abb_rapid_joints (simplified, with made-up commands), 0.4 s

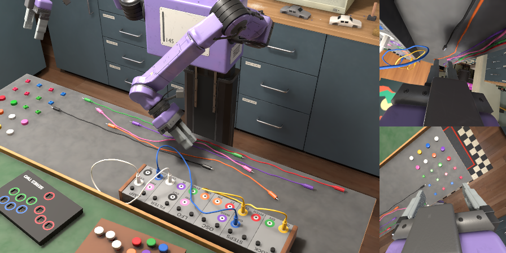R joints 66 117 137 127 66 102 -170, 354 -479 254, 39 -19 -90, -43 -90 0, 94. L joints 126 3 36 98 -36 -107 18, 462 200 83, 2 75 -66, -99 -7 -10, 20. Torso joints 727. Base. Camera 1394 691 972, -70 -37 -62, -46 89 0
T_ROB_R: MoveAbsJ [66.0,117.0,137.2,127.5,65.7,102.3,-169.7], v10, fine, tool0;
T_ROB_R: g_MoveTo 94.0;
T_ROB_L: MoveAbsJ [126.1,3.0,36.3,97.8,-35.9,-107.1,17.8], v10, fine, tool0;
T_ROB_L: g_MoveTo 20.0;
Set_torso [727.4];
Set_base [0.0,0.0,0.0];

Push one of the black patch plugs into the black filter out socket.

T_ROB_R: MoveAbsJ [66.0,117.0,137.4,127.4,65.7,102.5,-169.8], v10, fine, tool0;
T_ROB_L: MoveAbsJ [119.6,-1.1,34.3,95.1,-38.4,-110.1,14.4], v80, fine, tool0;
Set_base [0.1,0.0,0.0];
